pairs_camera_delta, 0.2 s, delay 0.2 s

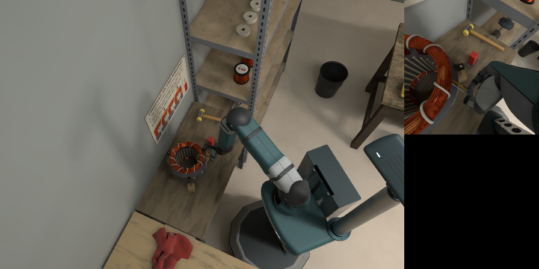R 52 128 1755, -38 69 61, 25 -56 79, 0, tips 18 35 106, 19 50 108, 7 45 63. Base. Camera 2517, -6 -47 -88

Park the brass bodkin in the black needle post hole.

position x=+41 y=-9 z=-3 rotation rx=+0.9 ry=+0.9 rz=-0.5 grip=+1 thumb thumb_x=+0 thumb_y=+6 thumb_z=-2 index index_x=+1 index_y=-6 index_z=-4 middle middle_x=+0 middle_y=+0 middle_z=+0 | base forward=+0 left=+0 turn_left=+0.0
